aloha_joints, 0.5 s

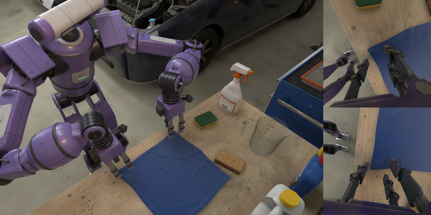R joints 77 56 -36 119 -103 100 -18, 520 -84 69, 8 16 -98, 100 -3 8, 50. L joints 75 70 -38 122 80 -101 -33, 511 187 69, 8 1 -100, 99 -12 8, 50. Torso joints 429. Camera 952 -231 831, -53 44 -72, 63 77 0
[1.306, 1.218, -0.661, 2.122, 1.399, -1.760, -0.570, 0.39, 1.336, 0.981, -0.633, 2.074, -1.791, 1.751, -0.320, 0.39, 0.429]

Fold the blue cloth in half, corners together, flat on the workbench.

[1.262, 1.169, -0.697, 2.040, 1.383, -1.745, -0.443, 0.30, 1.480, 0.936, -0.900, 1.961, -1.794, 1.759, -0.360, 0.30, 0.428]
